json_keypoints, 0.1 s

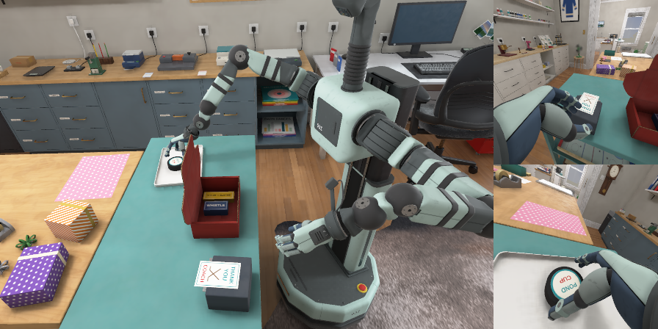R 629 -340 48, 33 29 -90, 64 -77 -1, 81, tips 12 -10 103, 20 89 104, 5 90 105, -8 34 56. L 444 329 210, 28 -69 -67, -93 -37 0, 32, tips 12 -17 105, 18 -61 105, 3 -62 105, -10 -62 102. Base. Camera 679 749 788, -26 -75 -60, -94 35 -4
{"right": {"points": [589.1, -374.3, 156.3, 596.5, -301.2, 48.9, 661.1, -378.3, 48.0], "thumb": [12.2, -10.2, 103.2], "index": [20.4, 88.8, 104.4], "middle": [5.3, 89.8, 105.5], "ring": [-8.4, 33.9, 55.7]}, "left": {"points": [410.1, 412.2, 289.5, 419.4, 319.5, 209.5, 467.9, 339.0, 209.5], "thumb": [12.5, -16.7, 104.6], "index": [17.6, -61.3, 105.1], "middle": [3.5, -61.8, 105.1], "ring": [-10.4, -62.2, 102.2]}, "base": [0.0, 0.0, 0.000]}

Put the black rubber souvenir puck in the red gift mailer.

{"right": {"points": [590.1, -373.4, 137.9, 598.0, -300.4, 30.4, 661.9, -378.1, 29.5], "thumb": [12.2, -10.5, 103.7], "index": [20.3, 88.8, 104.6], "middle": [5.2, 90.0, 105.4], "ring": [-8.4, 33.9, 55.4]}, "left": {"points": [410.0, 412.1, 289.6, 419.3, 319.5, 209.5, 467.7, 339.0, 209.5], "thumb": [12.3, -16.7, 104.7], "index": [17.6, -61.7, 105.8], "ring": [-10.4, -62.0, 102.2]}, "base": [-0.1, 0.2, 0.000]}
